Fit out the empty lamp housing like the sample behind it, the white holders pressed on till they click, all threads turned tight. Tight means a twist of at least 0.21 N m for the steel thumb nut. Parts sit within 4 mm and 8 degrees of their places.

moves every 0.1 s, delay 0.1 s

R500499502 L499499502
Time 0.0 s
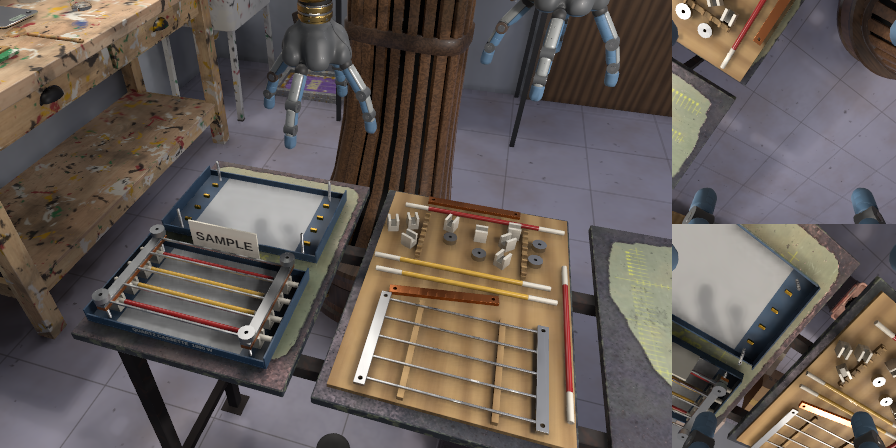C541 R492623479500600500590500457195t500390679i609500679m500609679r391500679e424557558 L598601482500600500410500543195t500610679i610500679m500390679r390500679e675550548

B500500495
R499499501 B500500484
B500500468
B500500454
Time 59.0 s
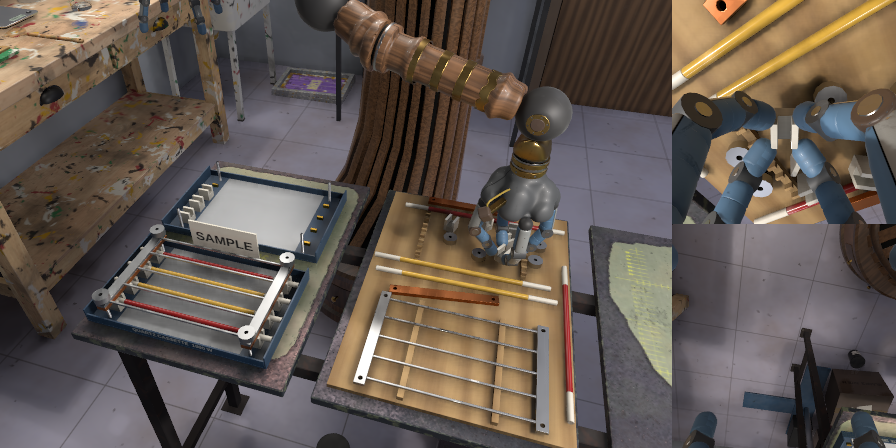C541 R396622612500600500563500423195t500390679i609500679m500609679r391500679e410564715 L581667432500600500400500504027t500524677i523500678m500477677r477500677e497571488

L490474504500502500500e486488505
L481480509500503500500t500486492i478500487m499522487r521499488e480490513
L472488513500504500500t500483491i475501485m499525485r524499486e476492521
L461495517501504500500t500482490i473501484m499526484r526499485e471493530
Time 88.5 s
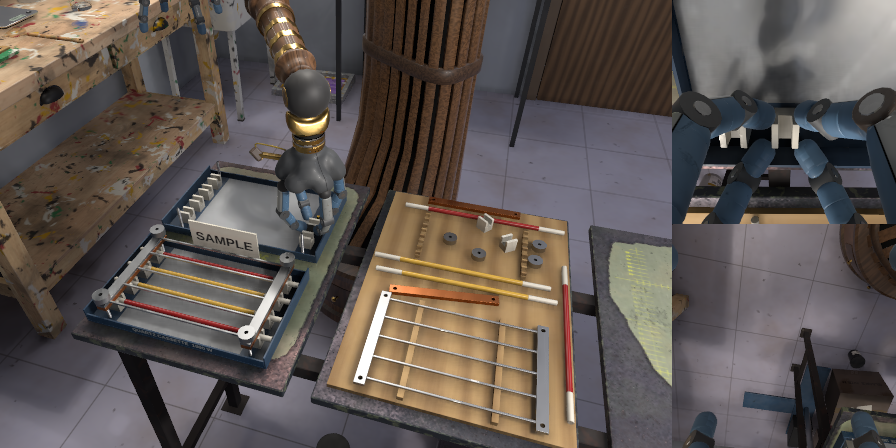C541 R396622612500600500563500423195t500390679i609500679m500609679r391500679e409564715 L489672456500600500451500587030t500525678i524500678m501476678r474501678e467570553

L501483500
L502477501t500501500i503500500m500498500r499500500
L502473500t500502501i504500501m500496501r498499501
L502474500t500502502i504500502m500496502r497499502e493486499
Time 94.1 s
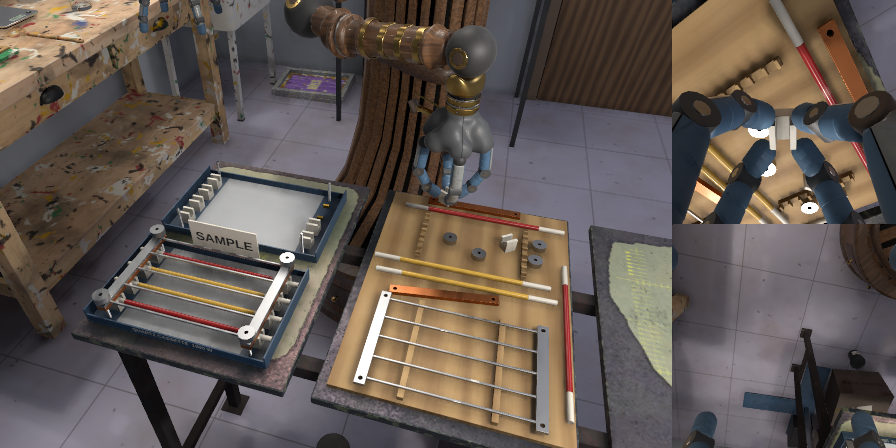C541 R396622612500600500563500423195t500390679i609500679m500609679r391500679e409564714 L554656461500600499504501600026t500522677i524500677m500476678r478500678e486592539

L451501505501484500500e470468519
L450500505500483500500i479500489m500521488r521499488e472468521
L451499505500484500500e476469521
L451499505500486500500
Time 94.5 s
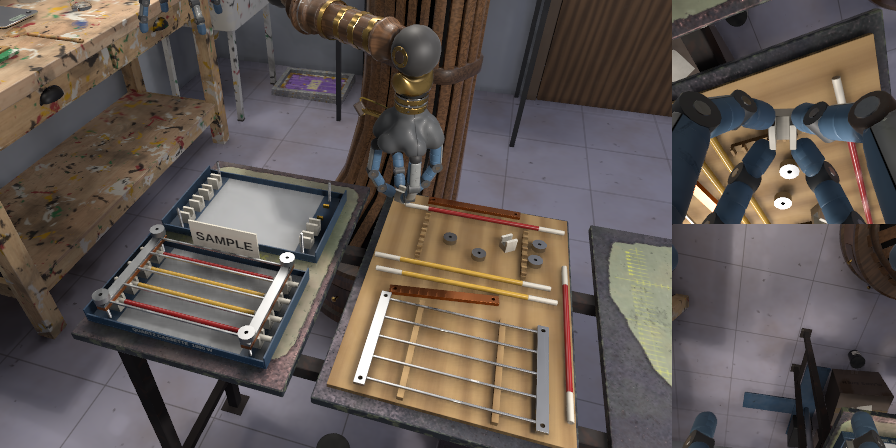C541 R396623612500600500563500423195t500390679i609500679m500609679r391500679e409564714 L529656463500600500478500598026t500522677i524500677m500476677r478500678e470576550

L451500505500488500500
L451500505500489501500
L452500504500490501500
L458500504500493500500
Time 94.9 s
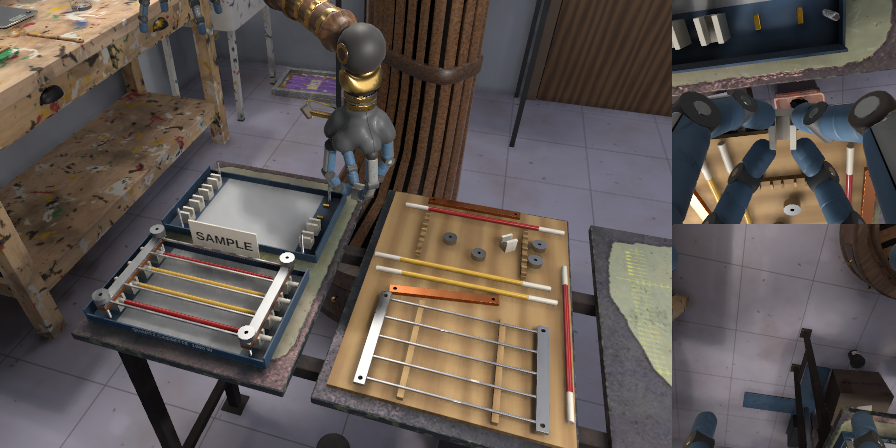C541 R396622612500600500563500423195t500390679i609500679m500609679r391500679e409564714 L509656465500600500462500593026t500522677i524500678m500476677r478500678e465568557

L467500503500495500500
L478499502500496501500
L487499501500497501500m500521489r520498489
L495500500
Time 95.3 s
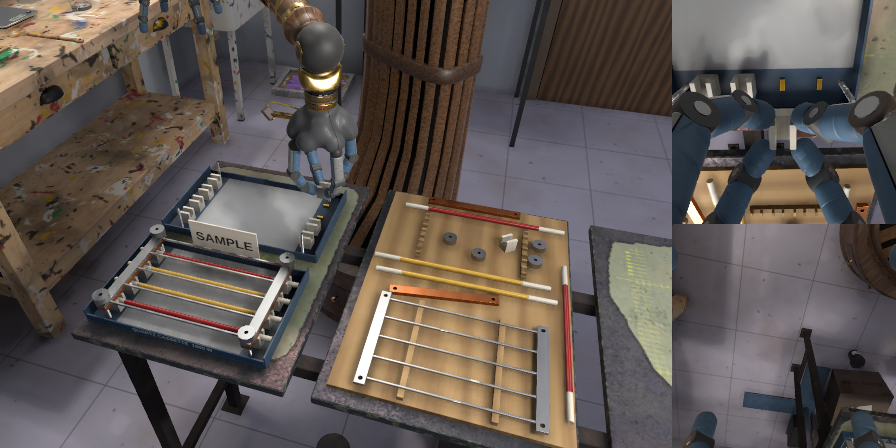C541 R396622612500600500563500423195t500390679i609500679m500609679r391500679e409564714 L494656466500600500454500589026t500522677i524500678m500476677r478500678e463562562

L500500500
hold
hold
L501502500
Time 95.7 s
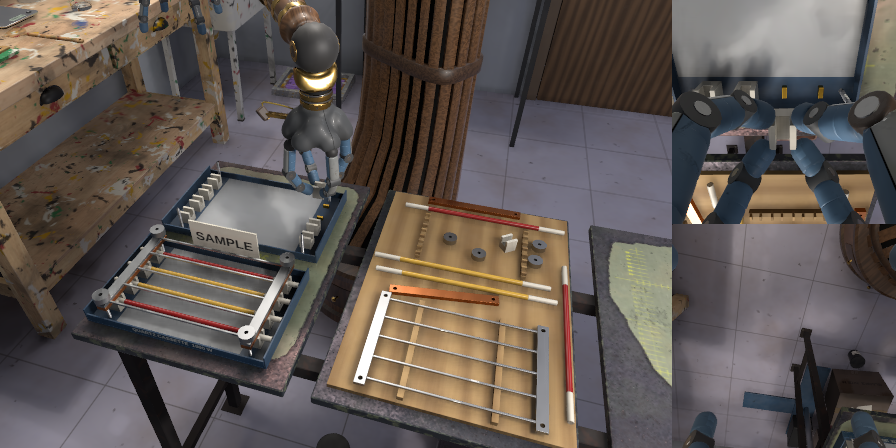C541 R396622612500600500563500423195t500390679i609500679m500609679r391500679e409564714 L492656466500600500453500588026t500522677i524500678m500476678r478500678e462561563

L501505501500501500500
L502509501
L502512501500502500500
L502517501e503506497
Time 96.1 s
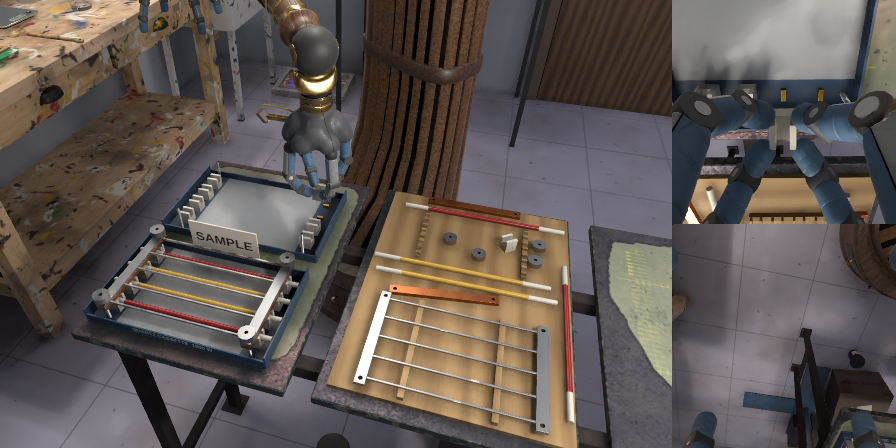C541 R396622612500600500563500423195t500390679i609500679m500609679r391500679e409564714 L492658467500600500454500589026t500522677i524500678m500476678r478500678e463563563

L502521501
L501519500
L501515500
L501510500
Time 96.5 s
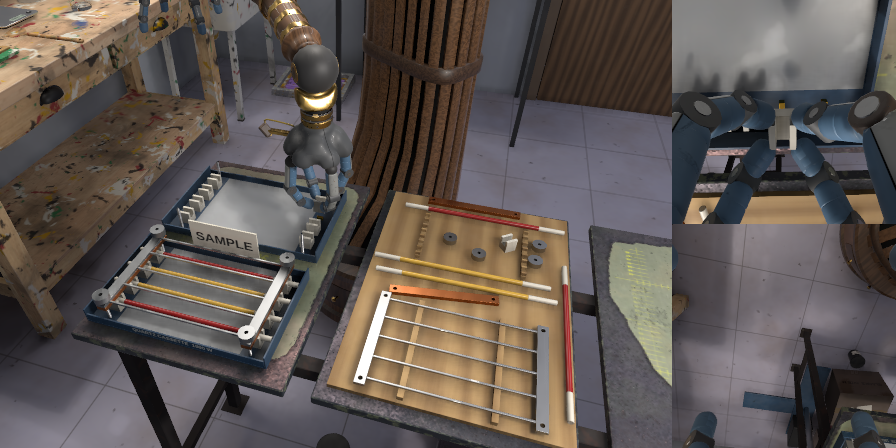C541 R396622612500600500563500423195t500390679i609500679m500609679r391500679e409564714 L492667467500600500455500589026t500522677i524500678m500476678r478500678e465566562

L502506500
L502505500
L501505500
L501505499
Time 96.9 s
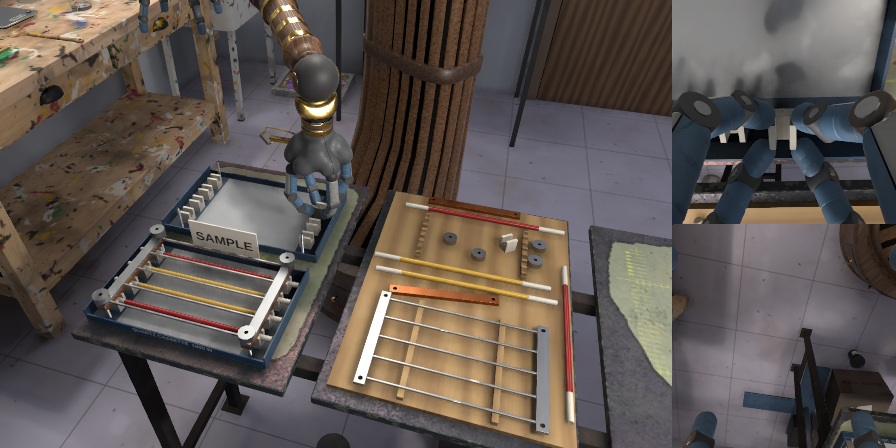C541 R396622612500600500563500423195t500390679i609500679m500609679r391500679e409564714 L493670467500600500455500589026t500522677i524500678m500476678r478500678e466568562

L501507500
L501510500
L502511500
L502510500
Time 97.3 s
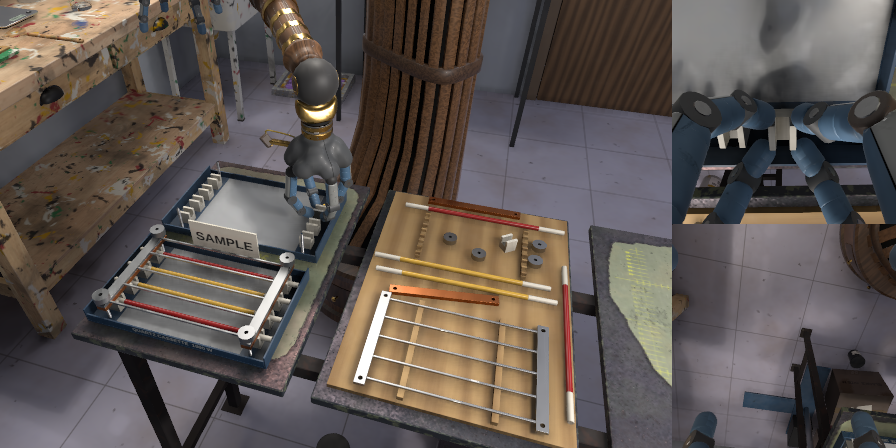C541 R396622612500600500563500423195t500390679i609500679m500609679r391500679e409564714 L492672467500600500455501589026t500522677i524500677m500476678r478500678e466569562

Lt500487493r521500488
L502503500
L502499500
L502498501
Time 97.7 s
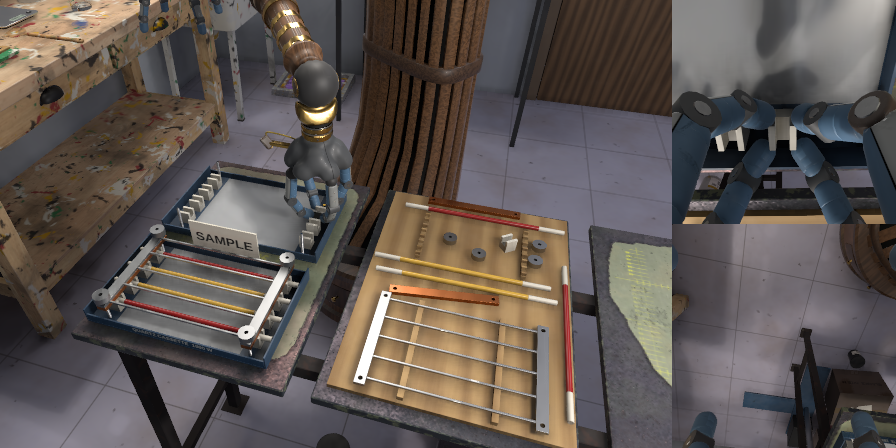C541 R396623612500600500563500423195t500390679i609500679m500609679r391500679e409564714 L492673467500600500455501589026t500522677i524500677m500476677r478500677e466569562

hold
hold
L502499500t500490495i484500492m500516492r516499492
Lt500497498i494500497m500506497r506500497
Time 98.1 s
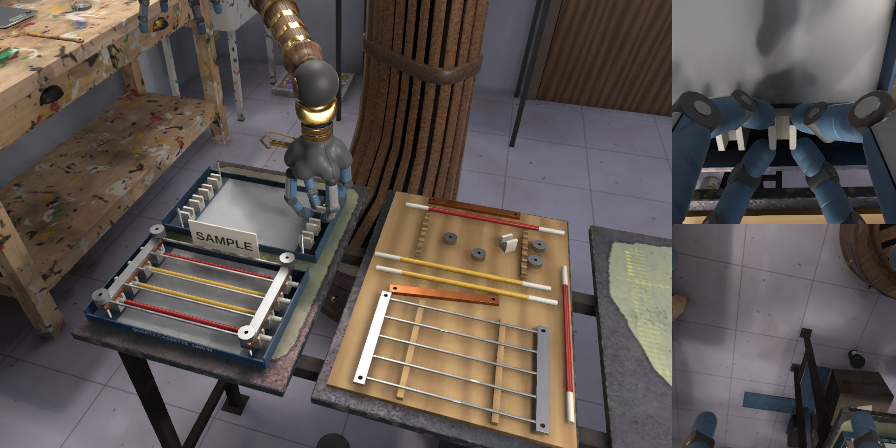C541 R396622612500600500563500423195t500390679i609500679m500609679r391500679e409564714 L492672467500600500455500589026t500522677i524500678m500476678r478501677e466569562

Lt500501500i501500500m500499500r499500500
L502498500t500501500i501500500m500499500
L501495500t500501500i501500500m500498500r498500500
L501490500t500502499i501500499m500498499r498500499
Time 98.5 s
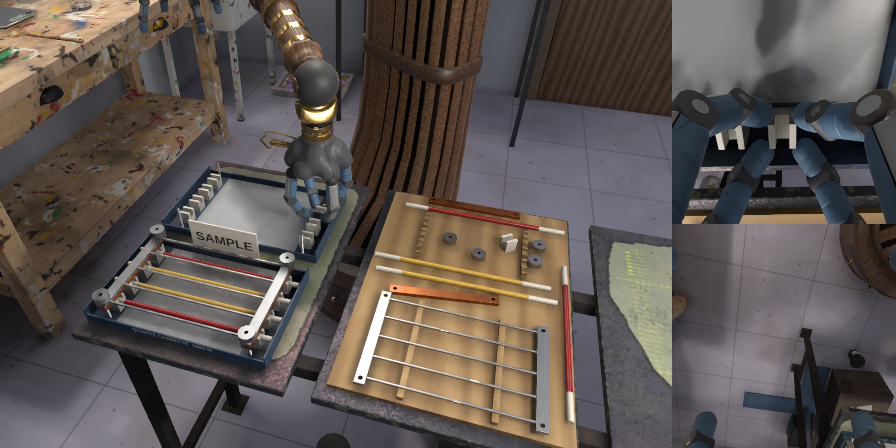C541 R396622612500600500563500423195t500390679i609500679m500609679r391500679e409564714 L492672467500600500455500589030t500524678i526500678m500474678r476501678e466569562

L501482500t500503499i502500499m500498499r497500499
L501475500m500499500r497500500e493486500
L501473500t500503501i502500501m500498501r497500501
L502474500i502500501r497500501
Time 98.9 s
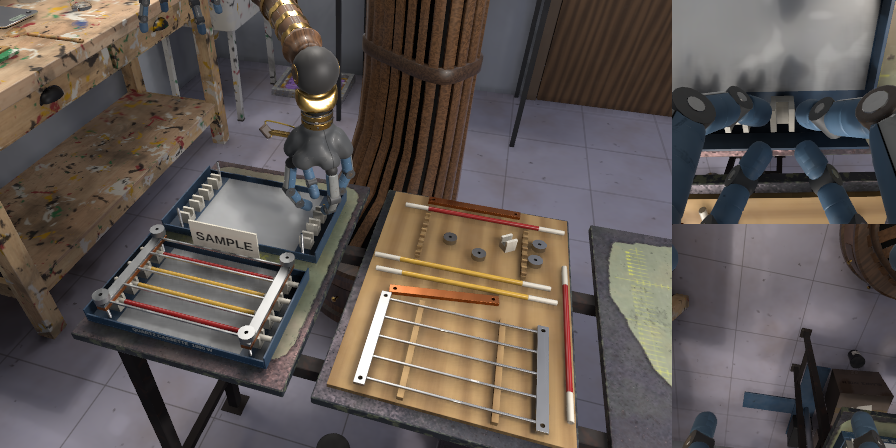C541 R396622612500600500563500423195t500390679i609500679m500609679r391500679e409564714 L492665467500600500455500589035t500527677i528500677m500472677r474501677e464565563

L506480498500498500500t500502501m500498501
L512488497501496500500t500502501r498499501
L521495495501496500500
L531498492500496500500
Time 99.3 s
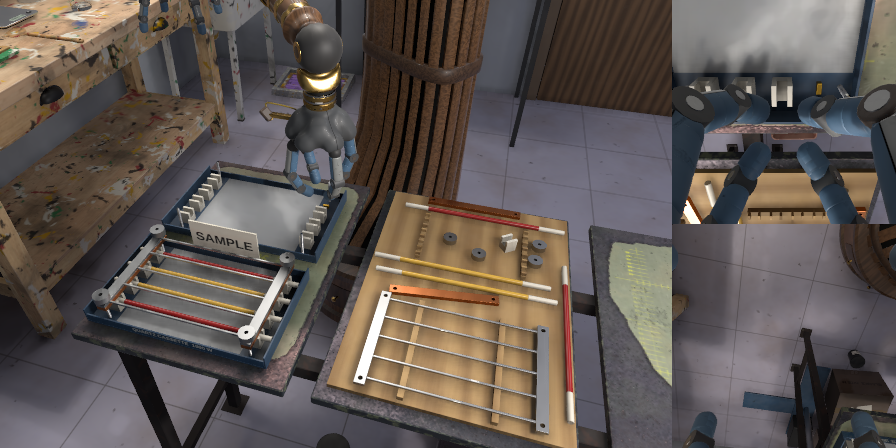C541 R396622612500600500563500423195t500390679i609500679m500609679r391500679e409564714 L495656466500600500452500588039t500529678i529500678m500470678r471500678e462561562

L542500489500493500500
L551500487500490500500e504507467
L556500486500488500500
L559500485500488500500
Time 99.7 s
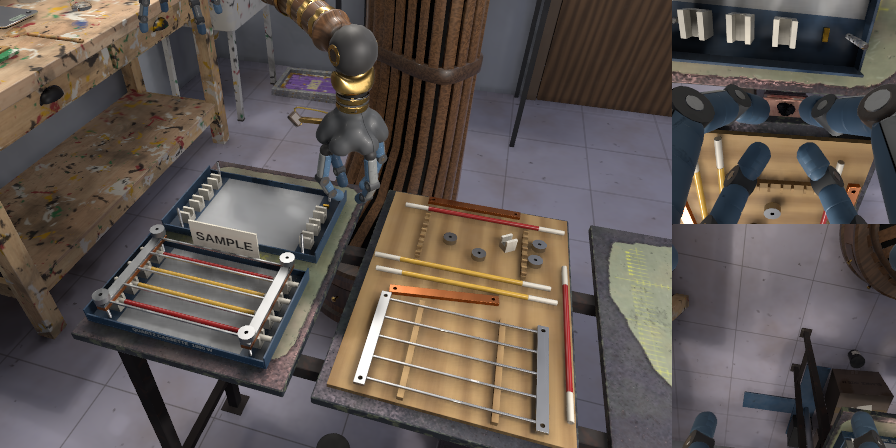C541 R396622612500600500563500423195t500390679i609500679m500609679r391500679e409564714 L512656462500600500444500583040t500530679i530500678m500470679r470500679e464564552

L560500485500486500500
L560500485500483500500
L560500485500482500500
L561500485500482500500e520505450
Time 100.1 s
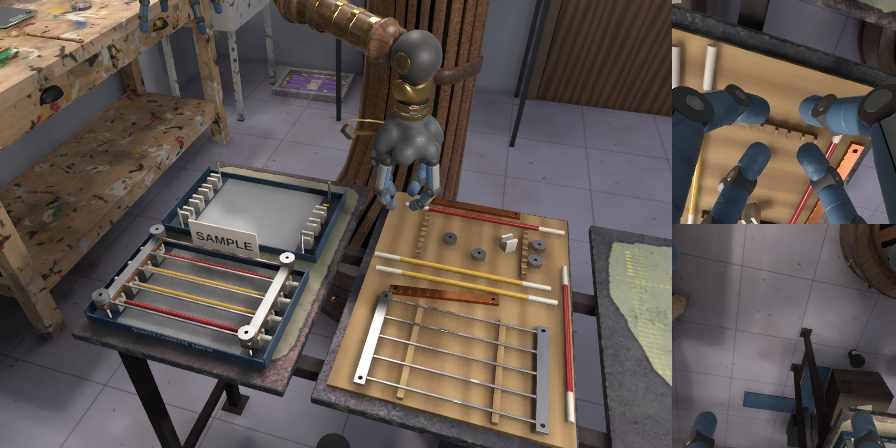C541 R396622612500600500563500423195t500390679i609500679m500609679r391500679e409564715 L537656456500600500427500568040t500530679i530500678m500470679r470500679e470569532

L560501485499484500500e524506451
L559503485499487499500e528509455
L557506486500489499500e531510458
L553507487500489500500
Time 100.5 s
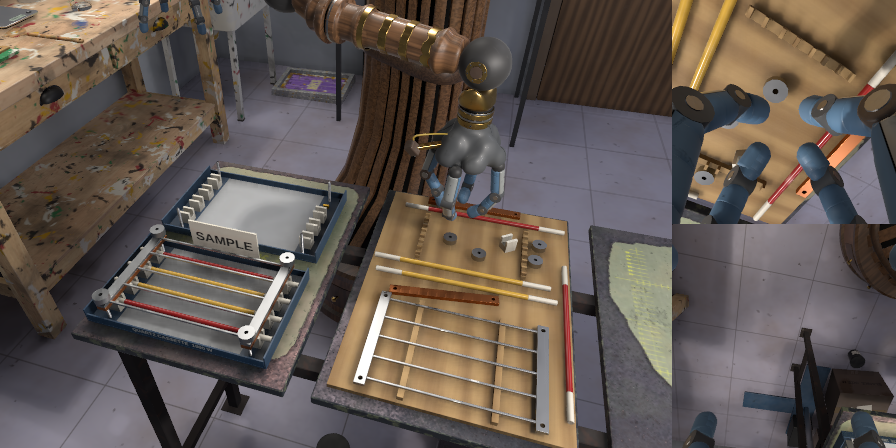C541 R396622612500600500563500423195t500390679i609500679m500609679r391500679e410564715 L566657449500600500412500547040t500530679i530500678m500470679r470500679e485573505

L545507488499492500500
L536507491499495499500
L524506495499496499500
L514504497499496499500
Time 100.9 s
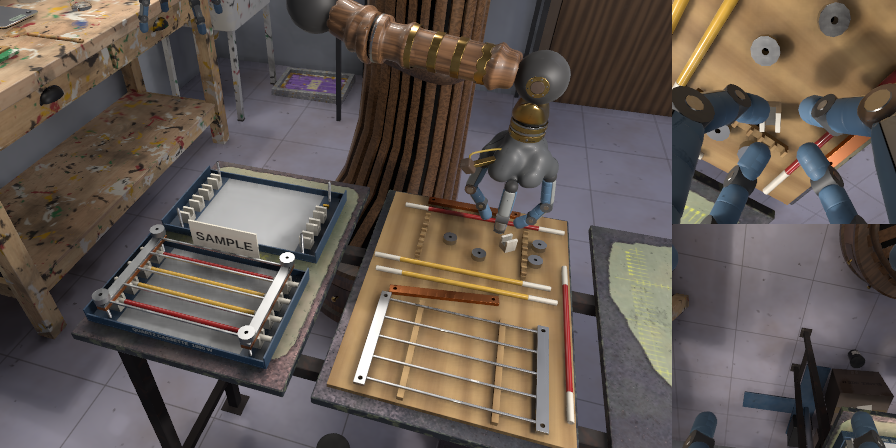C541 R396622612500600500563500423195t500390679i609500679m500609679r391500679e410564715 L583660445499600501407499537040t500530679i530500678m500470679r470500679e494576496

L507501499
hold
hold
hold
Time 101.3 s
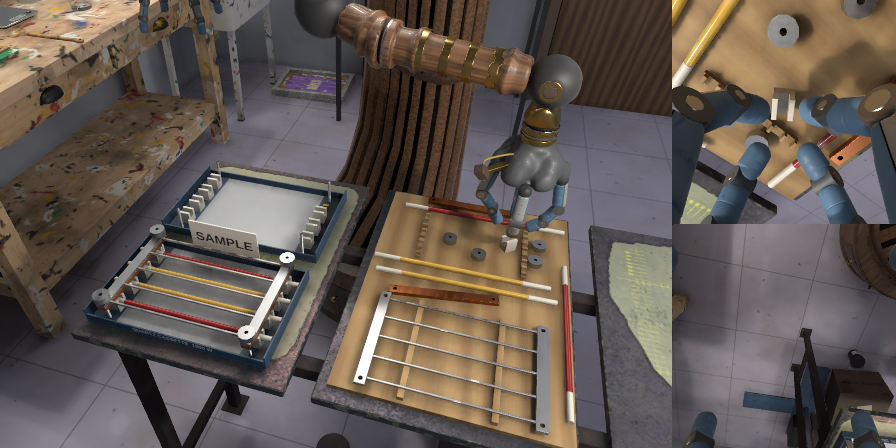C541 R396622612500600500563500423195t500390679i609500679m500609679r391500679e409564715 L587661444500600500406500534040t500530679i530500678m500470679r470500679e497577494

L501503500500503501500
L501506499500505501500
L502511499500505500500
L501515499500505500500
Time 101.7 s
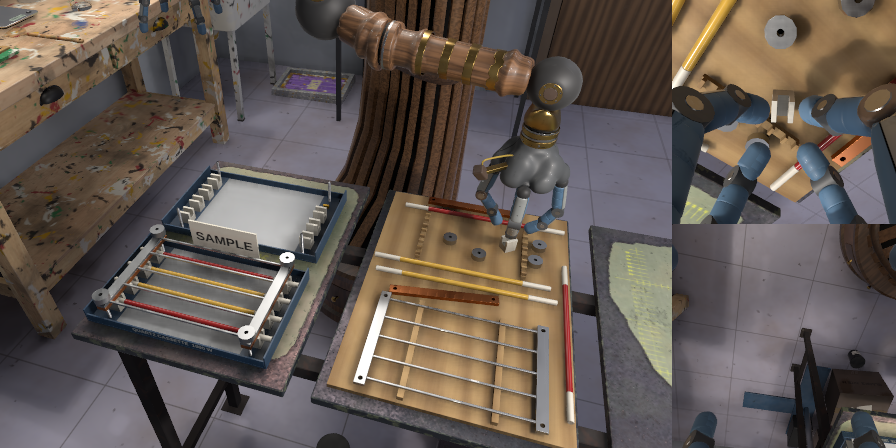C541 R396622612500600500563500423195t500390679i609500679m500609679r391500679e409564715 L587662444500600500407500538040t500530679i530500678m500470679r470500679e498578494

L501516500500504500500
L501516501
L501512501e501502500
L501508500t500498500i498500500m500502500r503500500
